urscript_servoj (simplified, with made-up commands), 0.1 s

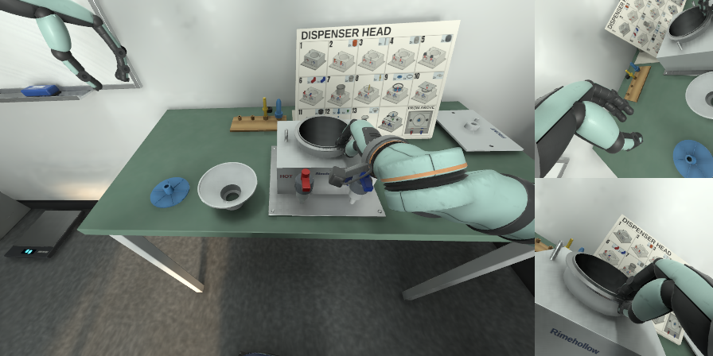R joints 80 55 -47 128 52 -101 115, 594 -76 121, 49 25 -83, 87 -4 50, 0, tips 3 37 102, 18 39 104, 5 44 105. L joints 103 94 -41 100 138 -106 47, 529 312 286, 0 0 -100, -91 42 0, 26, tips 12 -20 104, 21 -58 106, 5 -59 106. Torso joints 100. Base. Camera 259 15 391, 65 14 -75, 15 -99 -5
right: servoj([1.3948, 0.9536, -0.8196, 2.2398, 0.9128, -1.7573, 2.0114])
right: rq_move(255)
right: set_thumb([0.003, 0.037, 0.102])
right: set_index([0.018, 0.039, 0.104])
right: set_middle([0.005, 0.044, 0.105])
left: servoj([1.8042, 1.6481, -0.7226, 1.7501, 2.4035, -1.8424, 0.8282])
left: rq_move(174)
left: set_thumb([0.012, -0.020, 0.104])
left: set_index([0.021, -0.058, 0.106])
left: set_middle([0.005, -0.059, 0.106])
set_torso([0.100])
set_base([0.000, 0.000, 0.0000])

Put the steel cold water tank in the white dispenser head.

right: servoj([1.3796, 0.9543, -0.8238, 2.2439, 0.8901, -1.7463, 2.0110])
right: set_thumb([0.026, 0.060, 0.089])
right: set_index([0.016, 0.027, 0.098])
right: set_middle([0.004, 0.025, 0.091])
left: servoj([1.8035, 1.6487, -0.7225, 1.7510, 2.4032, -1.8415, 0.8280])
left: rq_move(172)
set_base([0.000, 0.000, -0.0001])
